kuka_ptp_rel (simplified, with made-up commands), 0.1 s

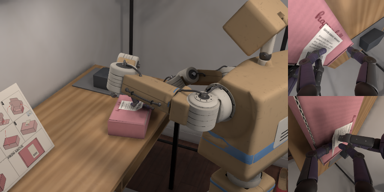R joints 60 -10 -68 73 -34 -74 74, 528 82 97, 74 16 -66, 53 47 71, 13, tips 0 -15 146, 0 14 146. L joints 96 19 -104 72 -46 -2 -35, 590 108 102, 44 -34 -83, 89 9 44, 56, tips 0 39 146, 0 -33 144. Torso joints 466. Base. Camera -494 958 897, 65 -57 -49, -64 -76 3

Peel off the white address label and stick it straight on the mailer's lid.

R: PTP_REL {A1 -0.13, A2 0.08, A3 0.19, A4 0.33, A5 -0.18, A6 -0.26, A7 0.00}
R: GRIP(14.9)
L: GRIP(61.6)
L: SET_index({index_x 0.0, index_y -1.5, index_z 0.6})
